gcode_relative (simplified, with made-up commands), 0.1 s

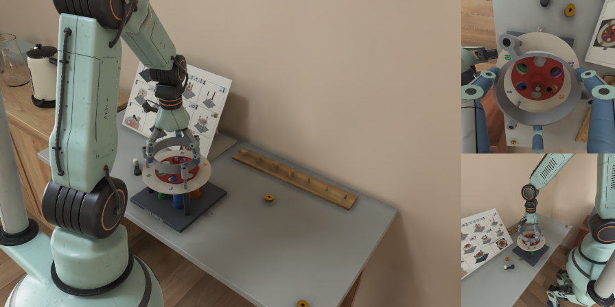R 329 118 176, 0 0 -100, 91 -41 0, 130, tips 0 -74 147, 62 36 147, -64 36 147. Base. Camera -310 -558 847, 64 48 -59, 61 -79 1

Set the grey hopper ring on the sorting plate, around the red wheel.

G91 G1 X0.2 Y0.4 Z-3.5 A0.0 B0.0 C0.0 S115.2
